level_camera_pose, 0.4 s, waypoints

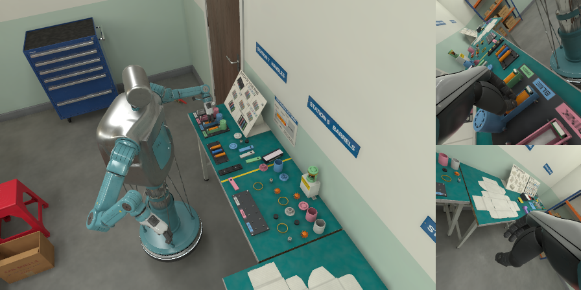R -317 1207 667, 1 100 0, 82 -1 -57, 38, tips 15 20 125, 21 73 125, 4 73 125. L -165 1485 1711, 0 100 -1, -35 1 94, 0, tips 15 -39 124, 21 -52 125, 4 -55 125. Base. Camera 1536, -5 71 70, 100 7 0
R421802417501600500582499443038t500500500i500500500m500500500 L459871678500600499465501594000t500500500i500500500m500500500 B500500500

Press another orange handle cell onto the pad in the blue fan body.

Rt500499500 L459869677500600500465500594003t500502500i500498500m500498500
